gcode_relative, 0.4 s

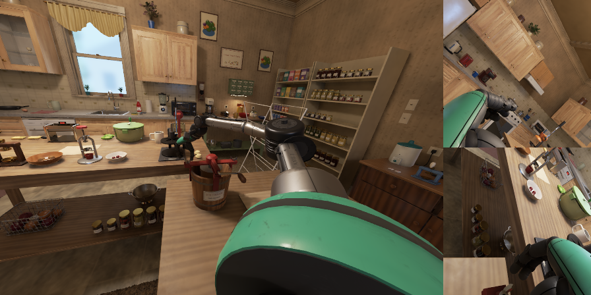R 546 -579 1075, 3 -18 -98, 99 13 1, 46, tips 15 16 125, 24 77 126, 6 77 125, -10 40 66, -21 39 59. L 530 255 1245, 83 -54 9, -51 -82 -25, 96, tips 15 12 123, 21 -106 124, 4 -106 125, -13 -107 122, -28 -104 102. Base. Head -60 18. Camera 80 -81 1386, 45 -82 -35, -86 -50 7

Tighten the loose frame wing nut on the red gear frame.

T1 G91 G1 X-1.6 Y-1.1 Z-12.4 A-9.5 B-1.8 C36.0 S45.5
